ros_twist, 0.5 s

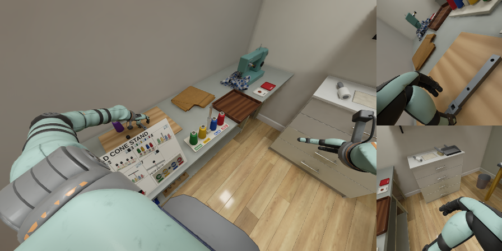R 470 -167 340, 45 59 -67, 49 -79 -36, 81, tips 13 -10 103, 18 89 104, 3 90 105. L 388 601 59, 3 12 -99, -98 21 0, 47, tips 12 -10 104, 17 -69 105, 3 -69 105. Base. Head 32 47. Camera 82 44 683, 55 36 -76, 53 -85 -2

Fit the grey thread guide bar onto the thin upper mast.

right_twist: {linear: {x: 0.000, y: 0.000, z: 0.000}, angular: {x: 0.00, y: 0.00, z: 0.00}}
right_gripper: {position: 0.081}
right_thumb: {thumb_x: 0.000, thumb_y: 0.000, thumb_z: 0.000}
right_index: {index_x: 0.000, index_y: 0.000, index_z: 0.000}
right_middle: {middle_x: 0.000, middle_y: 0.000, middle_z: 0.000}
left_twist: {linear: {x: 0.001, y: 0.006, z: -0.066}, angular: {x: 0.01, y: 0.01, z: 0.00}}
left_gripper: {position: 0.033}
left_thumb: {thumb_x: 0.000, thumb_y: -0.015, thumb_z: 0.000}
left_index: {index_x: 0.000, index_y: 0.015, index_z: 0.000}
left_middle: {middle_x: 0.001, middle_y: 0.015, middle_z: 0.000}
cmd_vel: {linear: {x: 0.000, y: 0.000}, angular: {z: 0.000}}
head: {pan: 0.00, tilt: 0.00}
